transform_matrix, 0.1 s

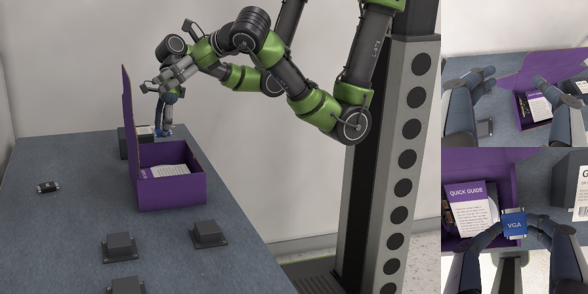R 554 -123 134, 19 -1 -98, 0 -100 1, 36, tips 0 -27 145, 12 26 147, -12 27 146. L 590 149 346, 83 -21 -53, -24 -97 0, 60, tips 0 38 146, 12 -39 146, -12 -38 147. Base. Camera 758 1224 594, -25 -90 -36, -96 27 0
right matrix: 0.981 -0.004 0.195 0.554 -0.003 -1.000 -0.006 -0.123 0.195 0.006 -0.981 0.134; gripper: 0.036; thumb: 0.000 -0.027 0.145; index: 0.012 0.026 0.147; middle: -0.012 0.027 0.146
left matrix: 0.510 -0.242 0.825 0.590 -0.127 -0.970 -0.207 0.149 0.851 0.001 -0.526 0.346; gripper: 0.060; thumb: 0.000 0.038 0.146; index: 0.012 -0.039 0.146; middle: -0.012 -0.038 0.147
base: 0.000 0.000 0.000

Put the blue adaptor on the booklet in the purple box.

right matrix: 0.981 -0.003 0.196 0.553 -0.003 -1.000 -0.001 -0.080 0.196 0.001 -0.981 0.134; gripper: 0.021; thumb: 0.000 -0.017 0.142; index: 0.012 0.017 0.145; middle: -0.012 0.019 0.145
left matrix: 0.453 -0.243 0.858 0.639 -0.110 -0.970 -0.216 0.121 0.885 0.003 -0.466 0.361; thumb: 0.000 0.039 0.146; index: 0.012 -0.038 0.146; middle: -0.012 -0.037 0.147
